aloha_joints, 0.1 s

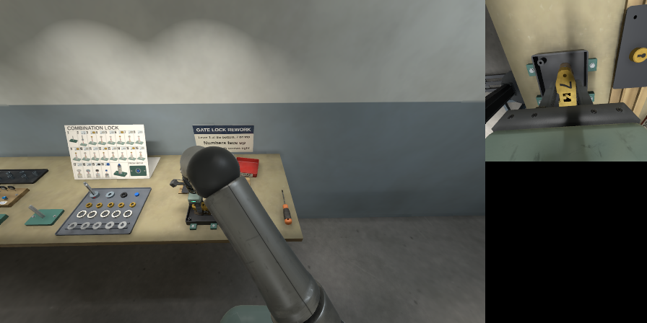R joints -44 48 -11 88 12 46 117, 507 350 58, 0 0 -100, 100 3 0, 36. Torso joints 529. Camera 17 151 749, 76 1 -65, 1 -100 0
[-0.775, 0.831, -0.196, 1.538, 0.203, 0.796, 2.037, 0.32, 0.529]

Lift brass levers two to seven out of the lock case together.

[-0.707, 0.828, -0.140, 1.505, 0.141, 0.822, 1.907, 0.23, 0.530]
